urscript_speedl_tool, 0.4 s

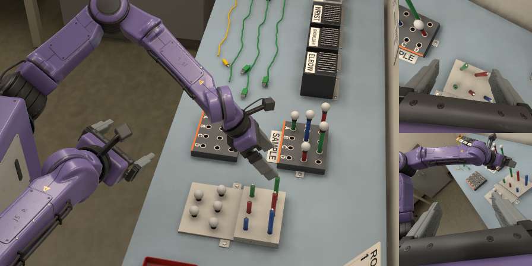R -144 852 890, 34 44 83, 78 37 -51, 94. L 164 1105 1097, 59 80 -5, 1 -7 -100, 94. Camera 1264, 0 68 73, 100 0 0

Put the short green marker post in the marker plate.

speedl(in_tool([0.000, 0.000, 0.000, 0.00, 0.00, 0.00]), a=5) # right
rq_move(0) # right
speedl(in_tool([-0.025, 0.000, -0.057, 0.13, -0.18, 0.00]), a=5) # left
rq_move(0) # left
